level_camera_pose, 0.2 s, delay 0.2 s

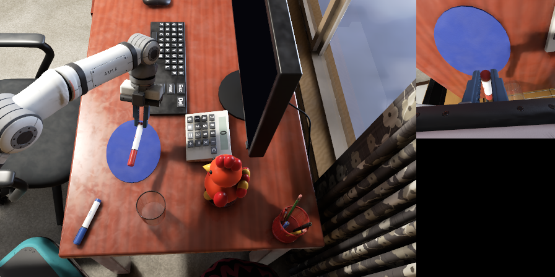R -148 905 521, -8 87 -48, 99 0 -16, 15. Camera 1752, 5 89 46, 100 -6 0
R463726380492587452599500484015

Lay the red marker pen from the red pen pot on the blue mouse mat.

R456741386496582443600501495006
